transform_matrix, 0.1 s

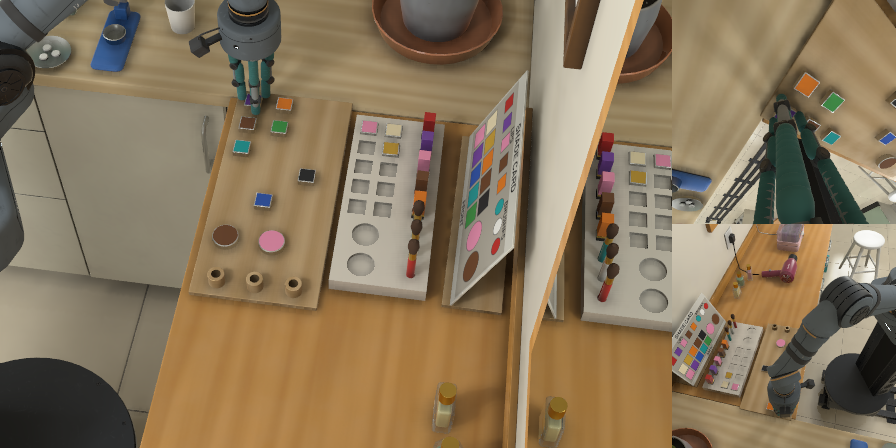R 574 224 29, 0 0 -100, 73 -68 0, 31. Base. Camera 237 -1028 1477, 21 54 -82, 94 -35 1
matrix: 0.685 0.729 -0.002 0.574 0.729 -0.685 0.003 0.224 0.000 -0.003 -1.000 0.029; gripper: 0.031
base: 0.000 0.000 0.000

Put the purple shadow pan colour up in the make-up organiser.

matrix: 0.684 0.729 -0.001 0.575 0.729 -0.684 0.003 0.223 0.001 -0.003 -1.000 0.032; gripper: 0.026
base: 0.000 0.000 -0.001
